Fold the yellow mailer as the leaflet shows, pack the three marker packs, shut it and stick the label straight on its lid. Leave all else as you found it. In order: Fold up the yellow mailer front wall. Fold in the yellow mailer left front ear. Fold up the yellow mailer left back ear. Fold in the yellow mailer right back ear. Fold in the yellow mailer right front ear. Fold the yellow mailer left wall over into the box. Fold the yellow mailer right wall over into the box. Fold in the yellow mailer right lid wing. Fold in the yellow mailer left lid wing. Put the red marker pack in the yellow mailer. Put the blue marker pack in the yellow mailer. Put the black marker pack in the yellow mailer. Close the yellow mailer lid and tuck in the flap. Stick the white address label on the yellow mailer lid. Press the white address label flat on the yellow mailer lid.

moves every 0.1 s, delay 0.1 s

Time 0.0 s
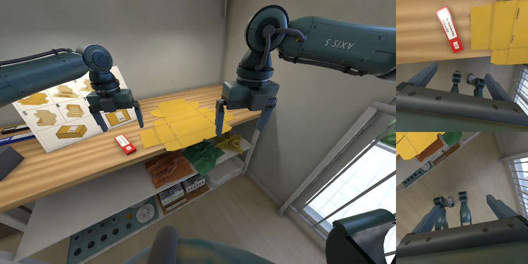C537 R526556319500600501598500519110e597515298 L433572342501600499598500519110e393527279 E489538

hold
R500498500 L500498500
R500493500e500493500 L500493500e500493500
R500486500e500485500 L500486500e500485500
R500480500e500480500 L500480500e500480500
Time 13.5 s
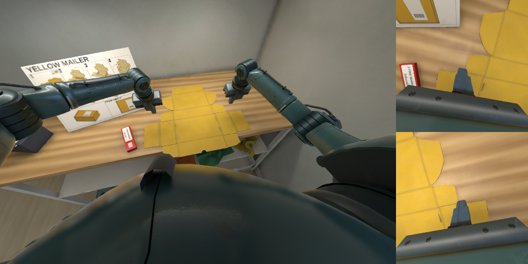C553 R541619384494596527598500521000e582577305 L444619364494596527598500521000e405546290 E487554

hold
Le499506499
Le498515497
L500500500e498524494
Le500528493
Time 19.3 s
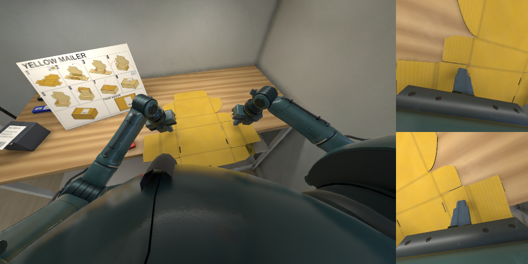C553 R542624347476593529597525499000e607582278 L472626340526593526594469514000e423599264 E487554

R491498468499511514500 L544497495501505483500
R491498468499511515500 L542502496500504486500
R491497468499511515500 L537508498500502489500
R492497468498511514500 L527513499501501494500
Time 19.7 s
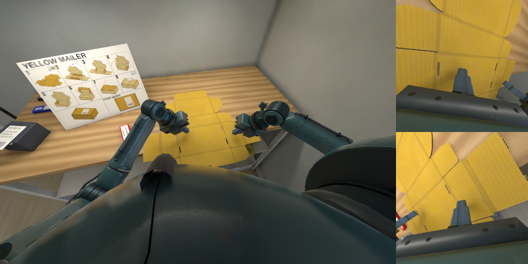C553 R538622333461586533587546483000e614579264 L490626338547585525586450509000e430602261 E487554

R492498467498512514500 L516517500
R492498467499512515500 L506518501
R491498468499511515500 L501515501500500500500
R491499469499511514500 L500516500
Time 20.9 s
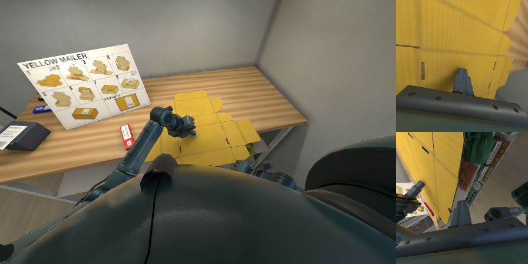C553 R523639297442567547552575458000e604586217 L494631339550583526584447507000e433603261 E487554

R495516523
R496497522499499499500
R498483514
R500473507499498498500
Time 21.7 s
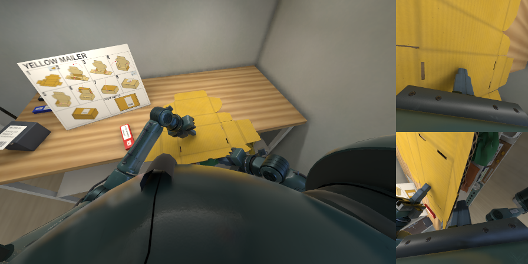C553 R520627308443571542557571458000e605592232 L494631339550583526584447507000e433603261 E487554

R496475522497497496500
R495481526496497495500
R494488530496497494500
R493495533496498494500
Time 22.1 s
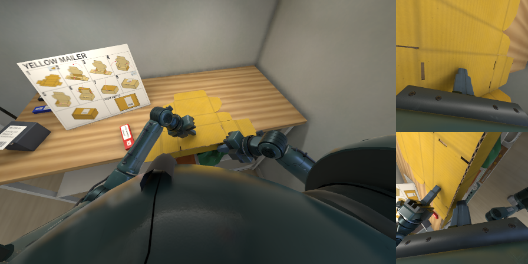C553 R518619317448578535564563456000e602596250 L494631339550583526584447507000e433603261 E487554

R493503533496499494500
R494513530496500493500
R496520526496500493500
R498518518497500495500
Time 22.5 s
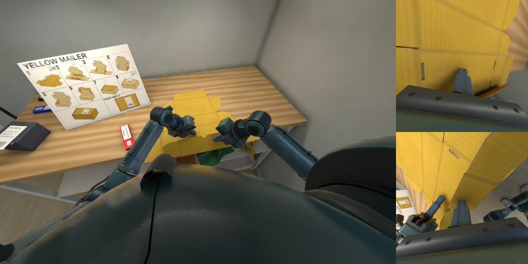C553 R516622329455585529570553453000e594599266 L494631340550582527584447507000e433603261 E487554

R499518513498501496500
R499517510
hold
hold
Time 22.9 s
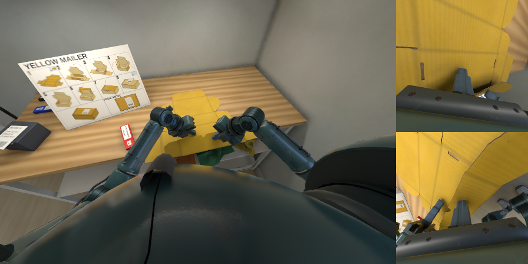C553 R516623331458586528572551452000e592600268 L494631340550582527584447507000e433603261 E487554

hold
R500513507
R501505501501500502500
R503491489504501506500
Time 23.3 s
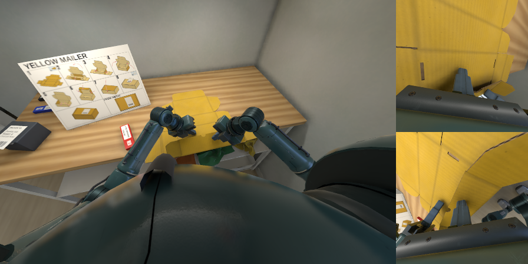C553 R516623330457585529571552453000e593600267 L495631340550582527584447507000e433603261 E487554

R508480477505500508500e525490473 L499514497
R513475468505499508500e533482468 L499512497
R516473475502495504500 L494501497
R514472489498489497500 L486483497497500503500
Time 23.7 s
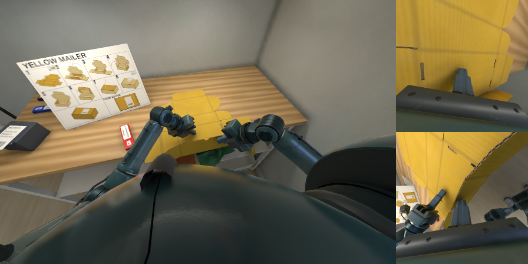C553 R520613319448579533567562458000e605593256 L494630339549583526585447507000e432603261 E487554

R508476506498484494500 L476468493497499506500
R498486520500482495500 L471462482497498510500
R490497530503482496500 L469467472496498513500
R484504536504482497500 L468470466496498513500e479493502
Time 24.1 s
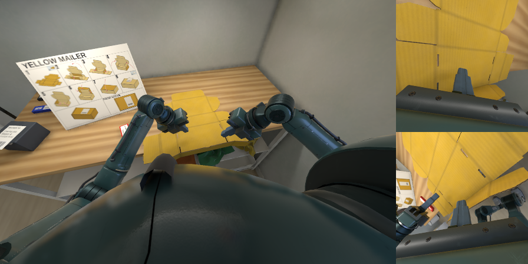C553 R520606326448583520580556477000e604588272 L482616331538590523591459512000e426601263 E487554

R482511535505482498500 L467476463496498512500e467490500
R481515531505482498500 L466483459496498510500e454485497
R482521524505482498500 L470490461497499508500e454484494
R484527516505482499500 L478495471497500505500e465486494
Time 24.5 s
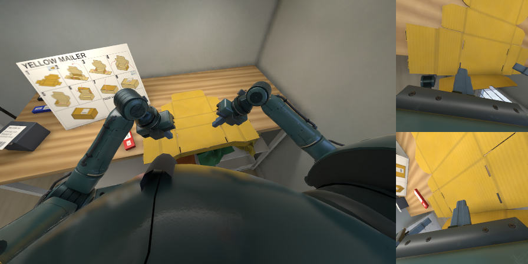C553 R513612339446584511584554504000e594590284 L469608315523595520595473515000e410595261 E487554

R485532510505483500500 L487497483498500503500e478489497
R485533507504486500500 L495499493
R487530504503490500500
R492524501
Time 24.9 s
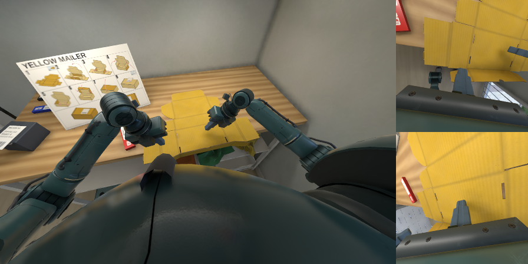C553 R506626343445583504581553525000e587593286 L465607311521596518596476516000e404593260 E487554

R496519499
R499517499
R500517499
R500517499
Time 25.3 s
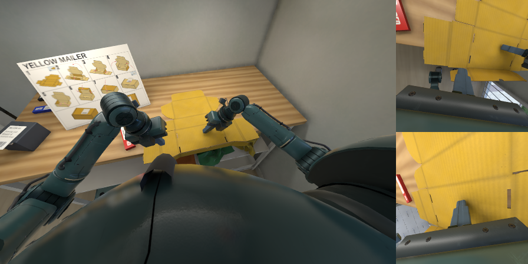C553 R505629344444582505580553526000e586594286 L465607311521596518596476516000e404593261 E487554

hold
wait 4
L499501503
L499501504
hold
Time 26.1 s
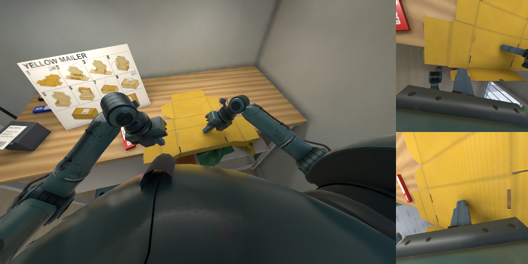C553 R505629344444582505580553526000e586594286 L465607312521596518596476516000e404593261 E487554

hold
hold
L512502485500497500500e494496500
L522505467501495500500e489492501
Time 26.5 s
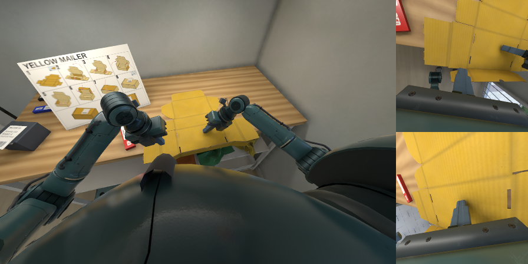C553 R505629343444582505580553526000e586594286 L467607309521596519596476517000e403592261 E487554

L520509459e484490499
L513514460e483490496
L506527476e486497488
L501540495e490505482
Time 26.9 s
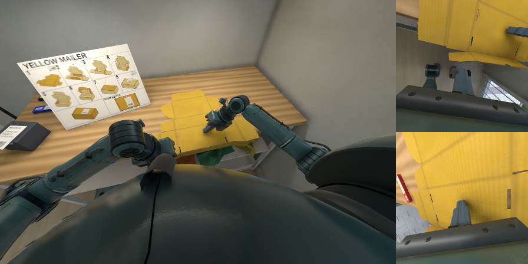C553 R505629344444582505580553526000e586594286 L473614293520596521595476520000e397589259 E487554

L497539509499500499500e493505484
L493529516
L490515523499500499500
L488503528498501497500
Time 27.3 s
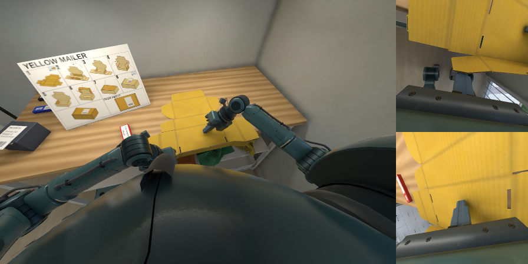C553 R505629344444582505580553526000e586594286 L471626299521596520595476520000e394590255 E487554

L491497531497501496500
L495495532496500495500
L503494530495500493500
L510494529495500492500
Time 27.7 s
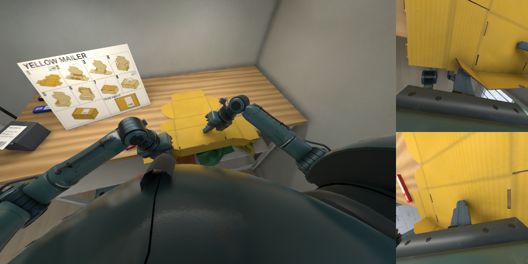C553 R505629344444582505580553526000e586594286 L469624312528595514593469521000e395587259 E487554

L519494524494500493500
L525495517493500496500
L529497509491500499500
L530499502489500502500
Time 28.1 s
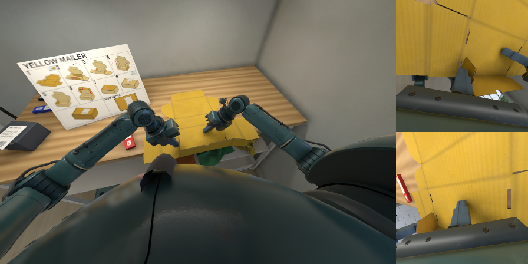C553 R505629344444582505580553526000e586594286 L479622319534594503591466525000e405587269 E487554

L530502496489501503500
L528505492490501503500
L520506492492500502500
L511505495495500501500
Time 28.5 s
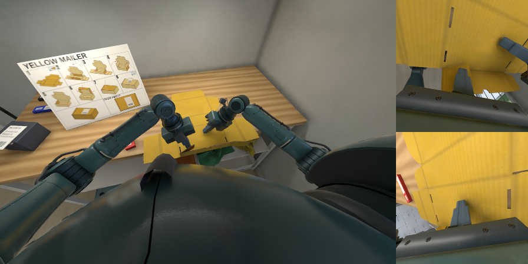C553 R505629344444582505580554526000e586594286 L490623316530595489592474528000e416587276 E487554

L504503498
hold
hold
L500502501
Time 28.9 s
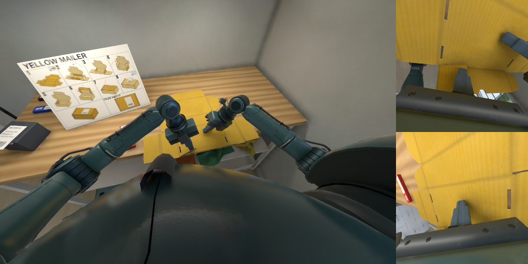C553 R505629344444582505580553526000e586594286 L492623315530595488592474528000e417587276 E487554

hold
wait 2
L500502501
hold
hold
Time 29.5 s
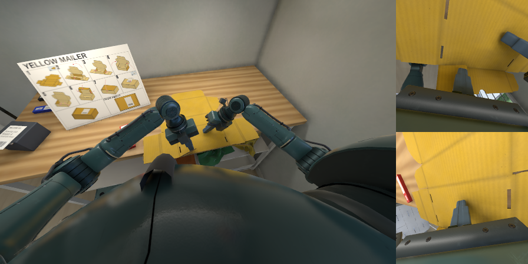C553 R505629344444582505580553526000e586594286 L492624314530595488592474528000e417587276 E487554

hold
L484498509505500498500
L468495516511499497540
L457495516513499498540
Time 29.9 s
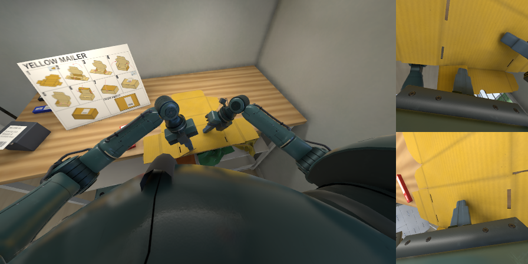C553 R505629343443582505580554526000e586594286 L487623317532595493592471527000e411587273 E487554

L455496515511500500540
L460499524506500505540
L467503536501500511540e498482516
L476506546498500513540e514479529
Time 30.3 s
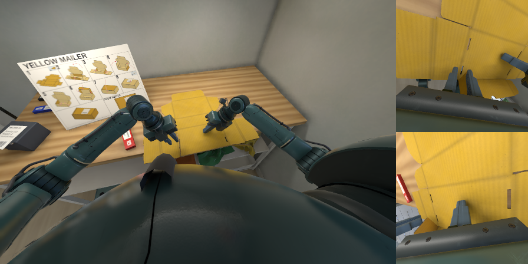C553 R505629344444583505580553526000e587594286 L469621325528596506593471523030e403582272 E487554

L483507551497500511540e524479532
L486508552497500510500
L487508550498500510500
L490506538499500508500
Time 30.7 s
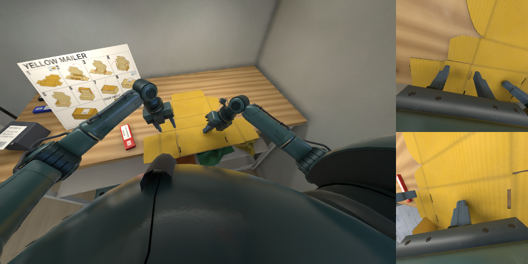C553 R505629344444582505580553526000e586594286 L461624347512599502596488524066e415573285 E487554

L494504523499500505510
L497503511
L500502504
hold
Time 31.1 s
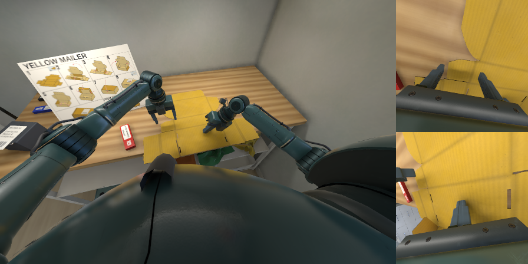C553 R505629344444582505580553526000e586594286 L459625355505600501597494524081e420570289 E487554

hold
hold
hold
L500514502
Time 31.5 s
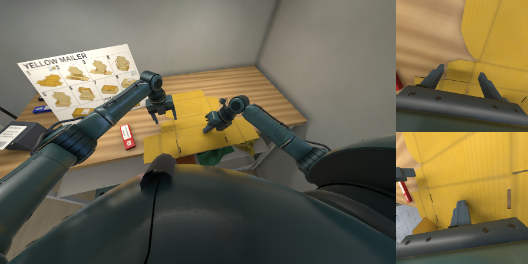C553 R505629344444582505580553526000e586594286 L459625355505600501597494524081e420570289 E487554

L501524502
L503521501
L505511502
L507503503
